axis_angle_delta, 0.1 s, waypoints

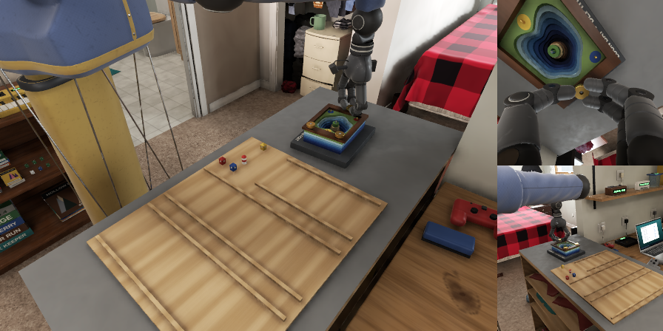R 852 192 939, 0 1 -100, -51 86 0, 11, tips 0 -19 159, 15 15 160, -15 15 160. Camera 953 -728 1438, -35 69 -63, 91 42 -4

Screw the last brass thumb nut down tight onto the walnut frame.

position: -0.2 -0.2 -0.1; rotation: 0.00 0.01 -1.00 44.4; gripper: 0.0; thumb: 0.0 0.7 -0.3; index: 0.0 -0.6 -0.3; middle: 0.0 -0.7 -0.4
